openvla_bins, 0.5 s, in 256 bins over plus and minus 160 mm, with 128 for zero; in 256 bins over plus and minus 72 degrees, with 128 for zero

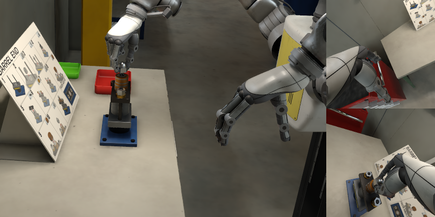R -119 -123 1425, -8 89 44, -67 29 -69, 13, tips 15 31 134, 17 72 135, 7 49 67, -11 46 60. L 168 46 911, -8 89 45, 99 1 15, 104, tips 9 10 133, 25 -112 135, 7 -113 135, -11 -113 131. Base. Camera 750, 8 -89 -44

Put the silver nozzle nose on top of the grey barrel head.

127 132 132 128 128 128 0 128 128 128 128 128 128 128 128 128 128 128 128 128 128 128 128 128 128 255 128 128 128 128 128 128 128 128 128 128 128 128 128 128 128
